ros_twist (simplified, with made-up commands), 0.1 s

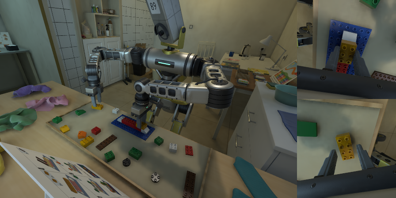R 337 -327 48, 0 0 -100, -95 -31 0, 45. L 354 18 52, 0 0 -100, 100 0 0, 30. Base. Camera 802 302 493, -76 -43 -49, -51 86 5

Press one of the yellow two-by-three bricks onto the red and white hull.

right_twist: {linear: {x: 0.002, y: -0.002, z: -0.063}, angular: {x: 0.00, y: 0.00, z: 0.00}}
right_gripper: {position: 0.045}
left_twist: {linear: {x: 0.000, y: 0.000, z: 0.055}, angular: {x: 0.00, y: 0.00, z: 0.00}}
left_gripper: {position: 0.000}
cmd_vel: {linear: {x: 0.000, y: 0.000}, angular: {z: 0.00}}
